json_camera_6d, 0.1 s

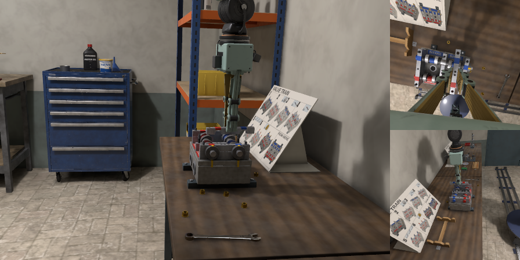R 110 -20 1098, -2 97 22, 19 22 -96, 15. Base. Camera 427, 3 -97 -23
{"arm": {"position": [0.110, -0.020, 1.098], "rotation": [0.982, -0.020, 0.190, 0.190, 0.224, -0.956], "gripper": 0.015}, "base": [0.000, 0.000, 0.000]}

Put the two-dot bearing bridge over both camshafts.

{"arm": {"position": [0.089, -0.028, 1.131], "rotation": [0.989, -0.002, 0.150, 0.146, 0.239, -0.960], "gripper": 0.000}, "base": [0.000, 0.000, 0.000]}
